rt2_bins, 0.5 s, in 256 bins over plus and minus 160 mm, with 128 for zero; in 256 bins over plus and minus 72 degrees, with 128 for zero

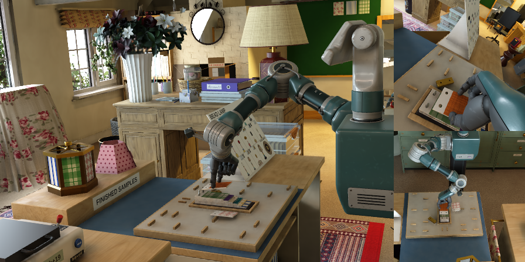R 526 -154 101, 23 -1 -97, 1 -100 1, 23, tips 15 23 124, 15 76 125, 6 45 63, -11 43 56, -22 42 51. Camera -43 1227 597, 40 -89 -21, -91 -40 -6

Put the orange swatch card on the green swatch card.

0 141 130 126 130 112 129 235 128 128 128 128 128 128 128 128 128 128 128 128 128 128 128
